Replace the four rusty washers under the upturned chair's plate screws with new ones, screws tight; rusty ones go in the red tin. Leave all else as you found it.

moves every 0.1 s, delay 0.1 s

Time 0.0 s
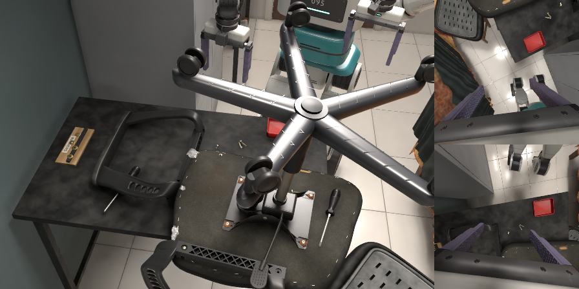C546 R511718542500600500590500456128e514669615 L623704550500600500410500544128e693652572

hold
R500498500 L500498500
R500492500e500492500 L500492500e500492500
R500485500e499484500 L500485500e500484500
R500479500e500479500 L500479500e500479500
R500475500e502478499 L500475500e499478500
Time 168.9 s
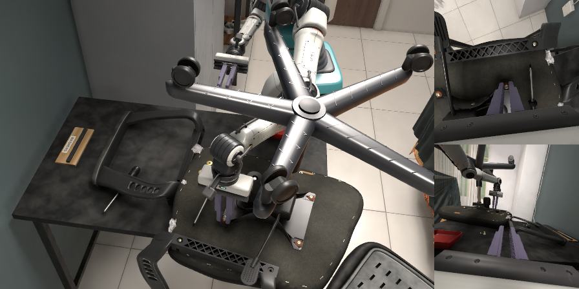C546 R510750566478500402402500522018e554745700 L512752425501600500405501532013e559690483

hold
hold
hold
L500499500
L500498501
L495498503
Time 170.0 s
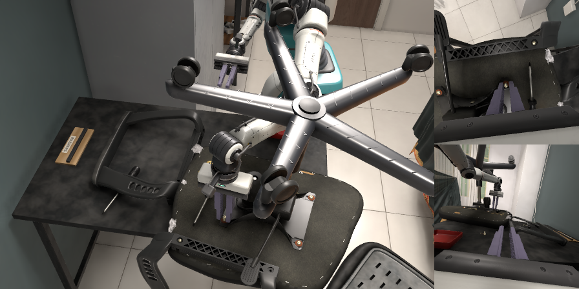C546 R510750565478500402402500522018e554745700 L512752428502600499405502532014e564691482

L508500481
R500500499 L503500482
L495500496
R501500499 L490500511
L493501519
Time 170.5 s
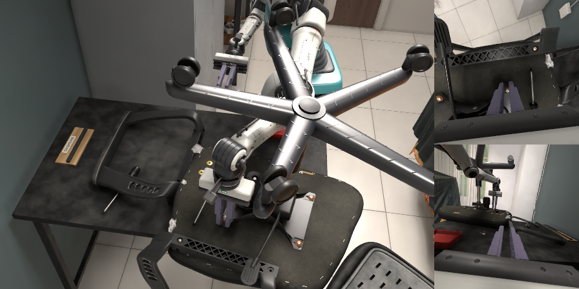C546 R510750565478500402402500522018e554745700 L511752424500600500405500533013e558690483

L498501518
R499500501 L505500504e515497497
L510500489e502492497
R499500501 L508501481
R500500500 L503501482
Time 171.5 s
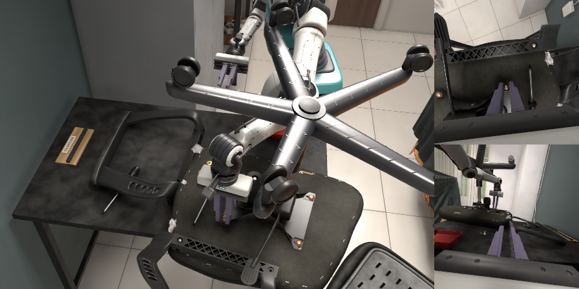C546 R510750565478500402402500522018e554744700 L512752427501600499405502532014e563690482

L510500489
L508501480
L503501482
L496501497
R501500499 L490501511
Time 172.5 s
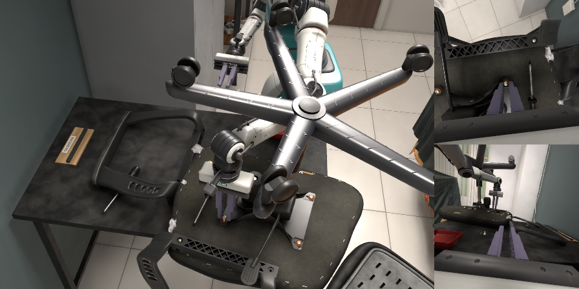C546 R510750566478500402402500522018e554744700 L513752427500600499406500533013e564690482

L503500482
L496500497
R501500499 L491500511
L492500518
L497500518
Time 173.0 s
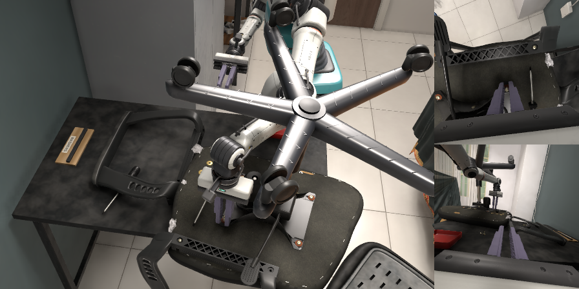C546 R510750565478500402402500522018e554744700 L511752425500600500405500532014e558690483

R499500501 L505500505
L510500489
R499500501 L508500480
R501500500 L503500481
R501500499 L496500497
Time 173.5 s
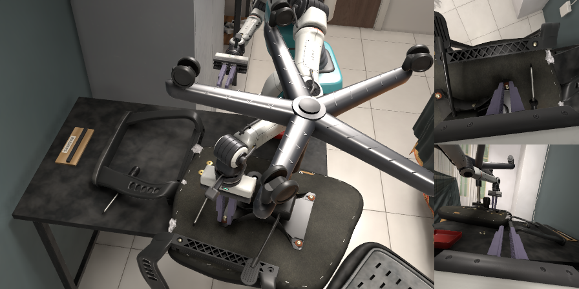C546 R509750566478500402402500522018e554744700 L512752424498600501406498533015e558689483

L491500512
L492500518
L496500517
R499500501 L498500504
L498500490
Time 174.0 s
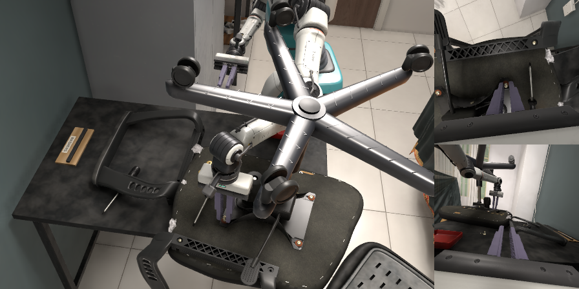C546 R510750565478500402402500522018e554744700 L512752428502600499405502532014e563690482

L498500489
hold
L500500498
L500500499
L500500500500500500504
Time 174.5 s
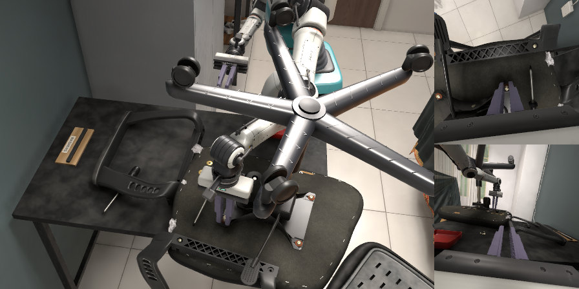C546 R510750566478500402402500522018e554744700 L512752424500600500406500533013e559690483

hold
hold
hold
hold
L501498501
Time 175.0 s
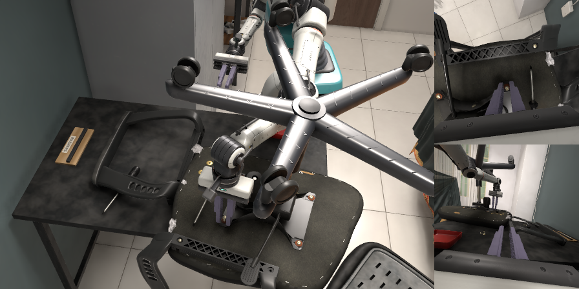C546 R510750566478500402402500522018e554744700 L512752424500600500406500533017e559690483

L501496503
hold
hold
R500500499
hold
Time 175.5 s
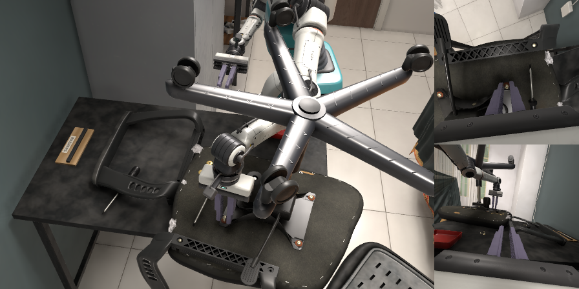C546 R510750565478500402402500522018e554744700 L512751425500600500406500533017e561690482

hold
hold
L500500500500501500489
hold
hold
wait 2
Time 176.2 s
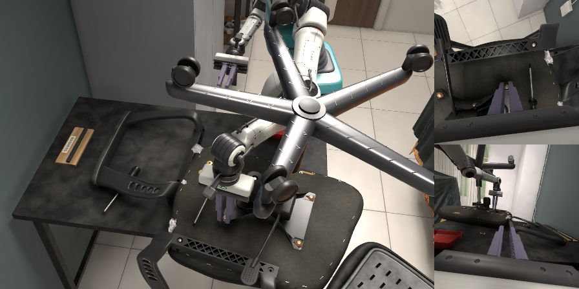C546 R510750565478500402402500522018e554744700 L512751425500600500406500534011e561690482

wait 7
L500499500
L500497500
L500494500
L501491500
L501489500
hold
hold
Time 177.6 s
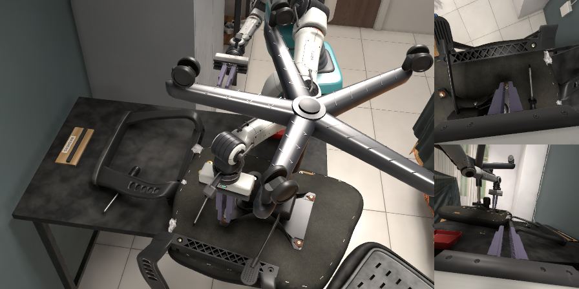C546 R510750565478500402402500522018e554744700 L512748425500600500406500533011e561689482

hold
hold
hold
hold
Re492497504
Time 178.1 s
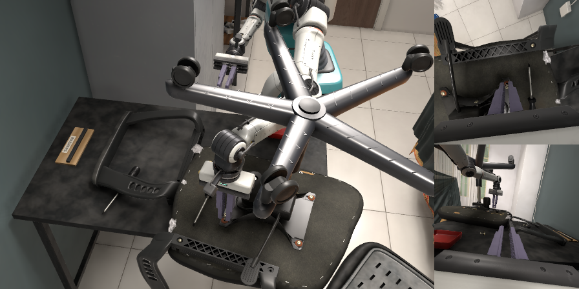C546 R510750565478500402402500522018e554744700 L512748425500600500406500534011e561688482

hold
Re490496504
hold
Re492497503
hold
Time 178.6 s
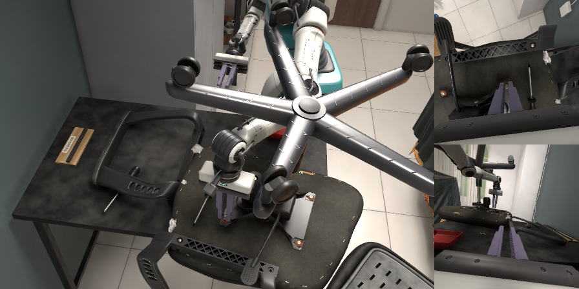C546 R510750565478500402402500522018e550743702 L512748425500600500406500534011e561688482

R499500495 L499499500500499500500
R499499480 L499497500
R498499466 L499495504e507494498
R497499458 L498493516500499501500e524488494
R498499458 L496491528e531478492
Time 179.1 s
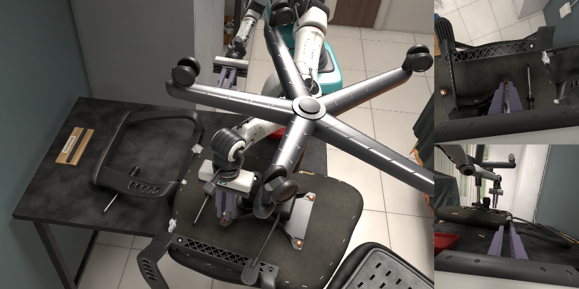C546 R509750555478500402402500522018e544744690 L512747427500600499405500532011e565686481

R498499466 L494491529e525466494
R498500473e495499485 L491493527502501501500e514453496
R498500476 L491494526e507449500
R498500471 L491493529501500501500e504459502
R501499508 L501500502500500500500
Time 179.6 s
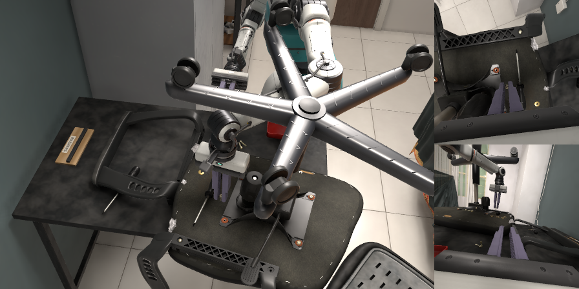C546 R508750537478500402402500522018e542745674 L509744438499600500406499533011e572672479

hold
L500497501
R500498501
hold
L500498501500500500500
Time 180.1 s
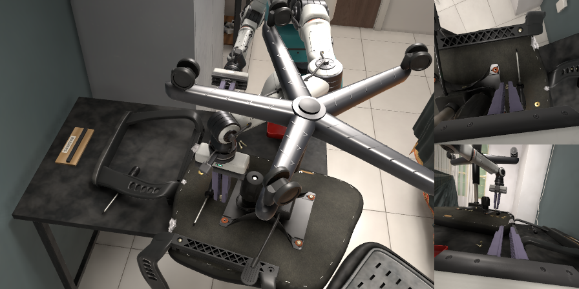C546 R508750540478500402402500522018e542745679 L509746439500600500406500533011e573671479

hold
hold
hold
hold
hold
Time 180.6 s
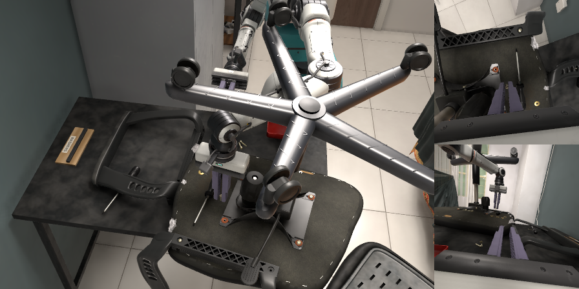C546 R509750541478500402402500522018e542744679 L509746439500600500406500533011e572673479

hold
L500500500
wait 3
L496498497499501500500
L491497496499500500500e488541504
L488499497500499500500
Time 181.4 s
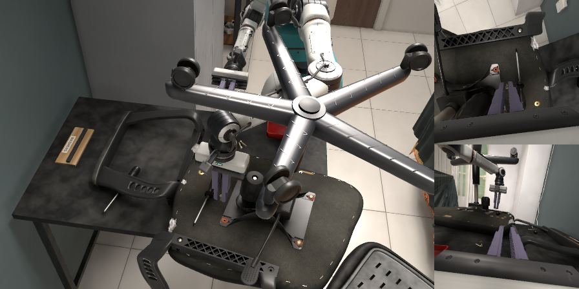C546 R509749541478500402402500522018e542745679 L508745438500600500406500534011e570681480

L489499497
L493497498
hold
hold
hold
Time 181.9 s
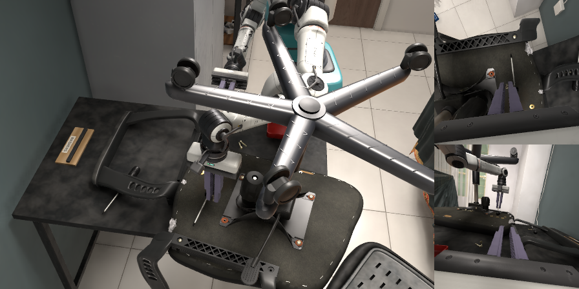C546 R509749541478500402402500522018e542745679 L504744437500600500405500533011e565686481

hold
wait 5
R499500486 L500498500501500500500
R498499472 L500496503
R498498463 L498493516501500498500
R498499462e499495461 L496489531500499497500
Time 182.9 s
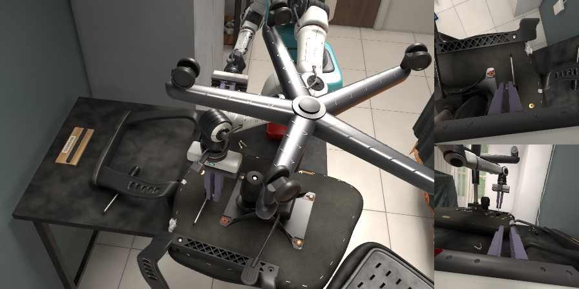C546 R508749533478500402402500522018e542744669 L504743439500600501405500533011e565685481

R498499468e499494467 L494490543500499497500
R498500477e499494476 L494493550500499497500
R499501488e499497488 L494496553
Re499499497 L495499554501498499500e507492498
L497501554e505494499
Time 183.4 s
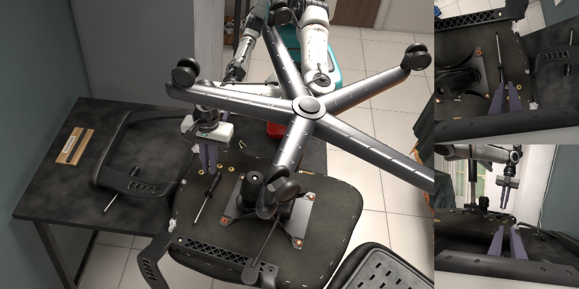C546 R507749520478500402402500522018e542742658 L501739464505600499405505531011e570682480

L500502554501499500500e504499500
R500500500 L502502554500498500500e503502500
L504502554501498501500e502503500
L507501553501498501500
L509501553501497501500
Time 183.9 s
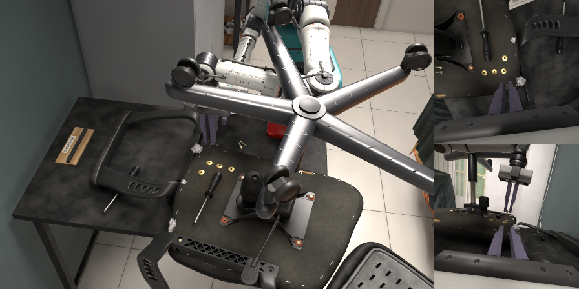C546 R507749520478500402402500522018e542742658 L501740493505600499404505528011e571682480

L511500553502497502500
L512499550502497503500
L511499541502497503500e500502500
L508500529502498502500e499495499
L504504516501499501500e499495499
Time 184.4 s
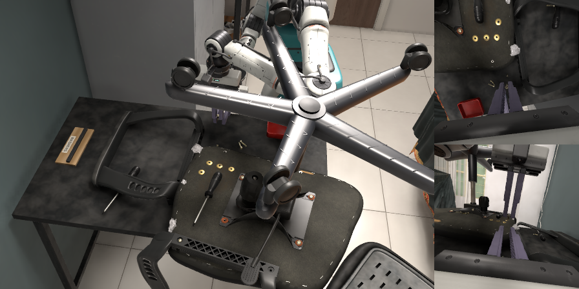C546 R507749520478500402402500522018e542742658 L507740518500600500403500523011e570684480

L501508505e501500500
L499509501e501500500
L499509500e501501500
L499506500e501502500
L500503500e501501500
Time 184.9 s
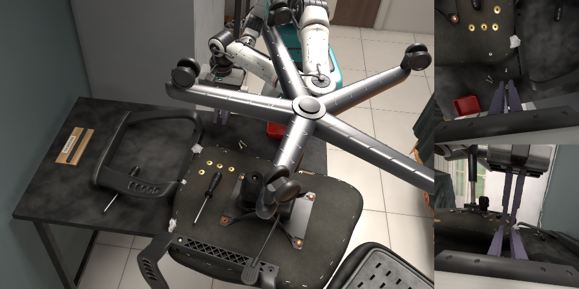C546 R507749520478500402402500522018e542742658 L508744521500600500403500522011e571684480

Le500500500
hold
hold
hold
R500500500500500500482
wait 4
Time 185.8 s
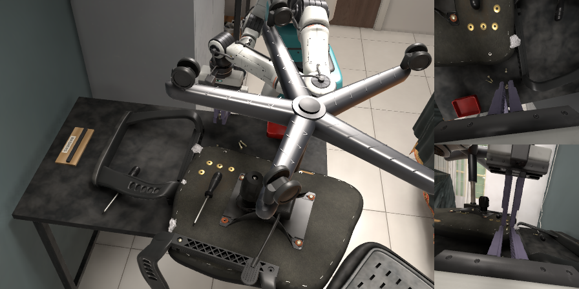C546 R507749520478500402402500522010e542742658 L508744521500600500403500522011e571684480

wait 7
L500500500500500500512
hold
hold
hold
hold
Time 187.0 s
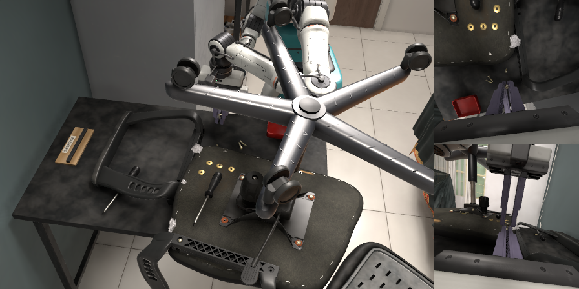C546 R507749520478500402402500522004e542742658 L508744521500600500403500522023e571684480

hold
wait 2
L500495500
L500486500
L497484492500500499500
L491492478500501497500
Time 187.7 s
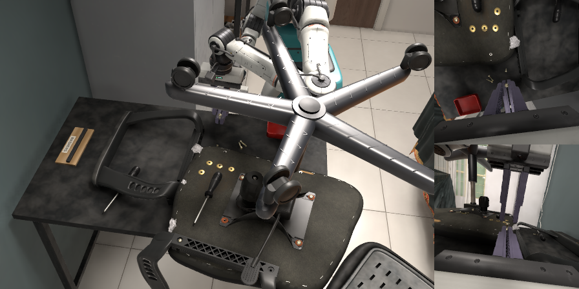C546 R507749520478500402402500522004e542742658 L508741521500600500403500522023e570684480

R501501508 L487499465500502496500
R503501523 L486501458499502496500
R504500536 L488500454498501496500e495498500
R505500543 L490500452498501496500e495497500
R506500546 L492499450499501497500
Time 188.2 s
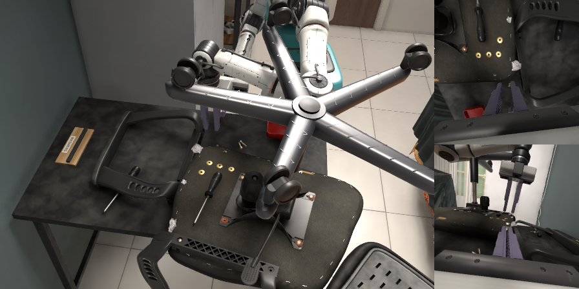C546 R509749534478501402402500522004e541744673 L501740497508600500404508525023e568684480

R506499547 L495500451499501498500
R505500547 L498501451
R505500547 L500500450498501499500
R505500542 L502500450499501500500
R503499532 L504502451500502500500
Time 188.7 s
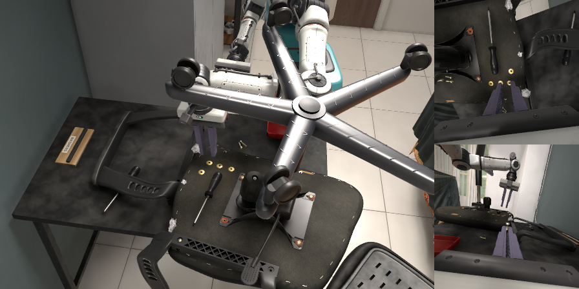C546 R512749559478501402402500522004e546743698 L500740470511599500404511527023e567683480

R502499519 L505503451500502501500
R501500508 L507504451500502502500
L509506452499502503500
L510508453499503503500
L511511453500503504500
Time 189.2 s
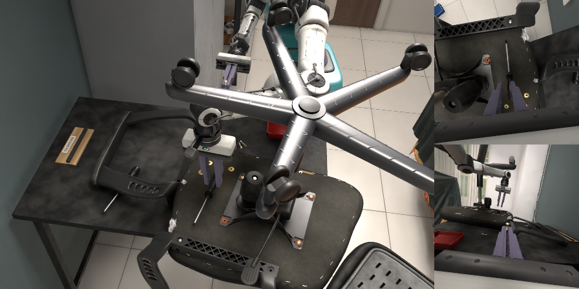C546 R512749565478500402402500522004e548742702 L505742446508600501405507530023e565683480

L513514455500502504500
L513515461499501504500
L510513470498501504500
L506509482498500503500
L502504492
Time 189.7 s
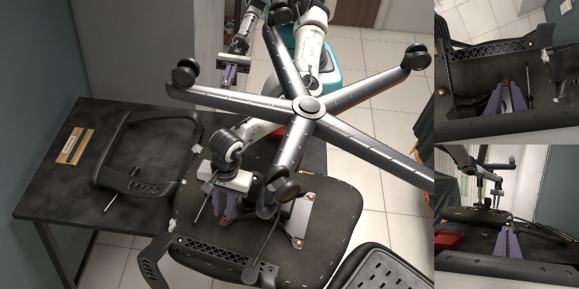C546 R512749565478500402402500522004e548742702 L512749426500600501406500533023e561685481

hold
hold
hold
L499503500
L498506500
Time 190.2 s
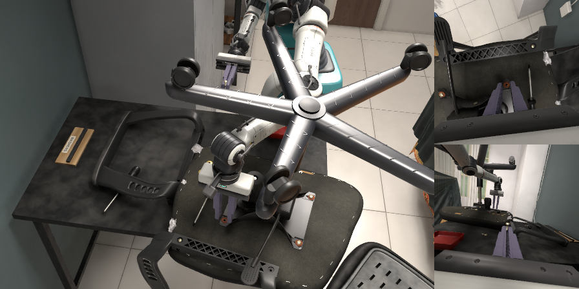C546 R512749565478500402402500522004e548742702 L512750425500600500406500533023e561686481

L498507500
L499505499
L501503499
L502502499
L502503499
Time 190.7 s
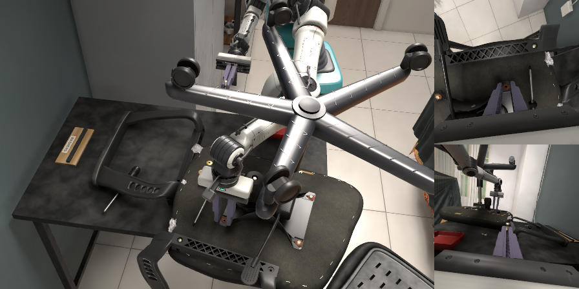C546 R512749565478500402402500522004e548742702 L512752425500600500406500533023e560687482

L501504500
L500504501
L500503500
L500502500
hold
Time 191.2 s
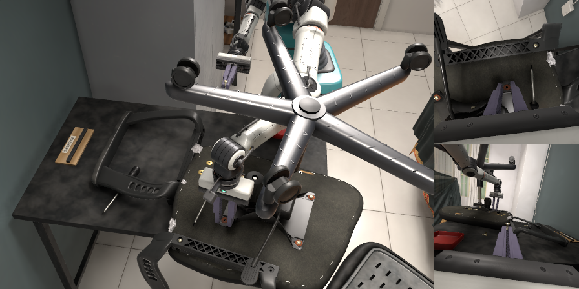C546 R512749565478500402402500522004e548742702 L512754425500600500406500533023e560687482

hold
L500502500500500500491
hold
hold
hold
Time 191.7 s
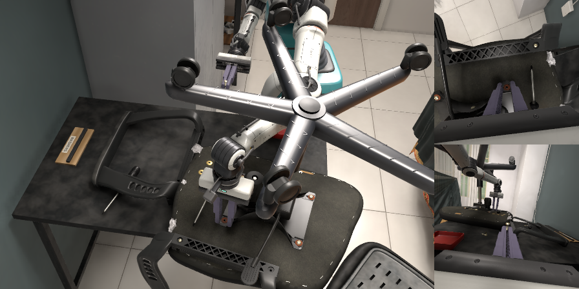C546 R512749565478500402402500522004e548742702 L512754425500600500406500533018e561687482

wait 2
L499502500500501500495
hold
L500502500500500500500
hold
L500501500
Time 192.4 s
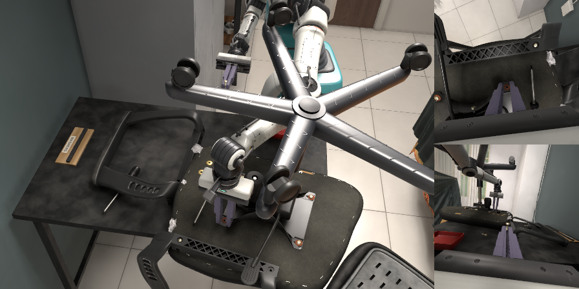C546 R512749565478500402402500522004e548742702 L512754425500600500406500533018e561687482

L500499500
L500496500
L500490500
L499485502
L492484514504502501500
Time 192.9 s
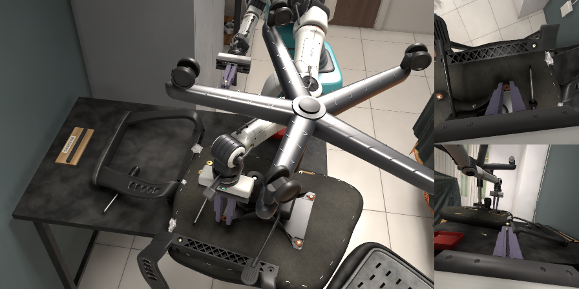C546 R512749565478500402402500522004e548742702 L512750425500600500406500533018e561686481

L484486528508504501500
L481489539510505501500
L482489546510506501500
L486491551511506501500
L489493552511506500500e508500499
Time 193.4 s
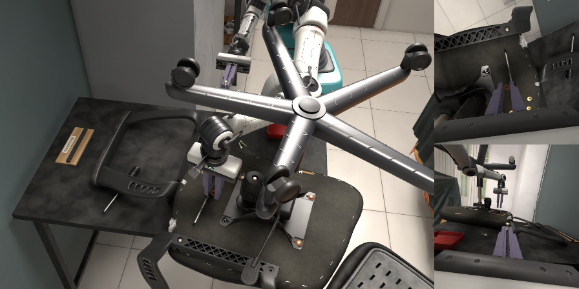C546 R512749565478500402402500522004e548742702 L503744443499599514409493541018e561686482

L492495553510506499500
L496497553510506499500
L500500553510507498500
L502501549509507498500e508495498
L502501531506504499500e507493498
